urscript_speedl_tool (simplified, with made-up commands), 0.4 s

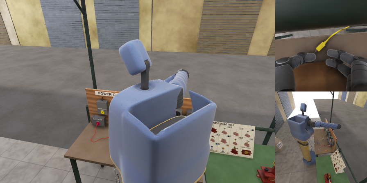R 60 1176 1469, -2 100 -9, 93 -1 -37, 30, tips 0 -27 158, 15 26 160, -15 25 160. Base. Camera 1197, -1 46 89, 100 1 0

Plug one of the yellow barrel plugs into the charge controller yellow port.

speedl(in_tool([0.008, 0.000, -0.003, 0.01, 0.04, 0.07]), a=5)
rq_move(202)
set_thumb([0.000, -0.003, 0.000])
set_index([0.000, 0.003, 0.001])
set_middle([0.000, 0.004, -0.003])
set_base([0.000, 0.000, 0.000])
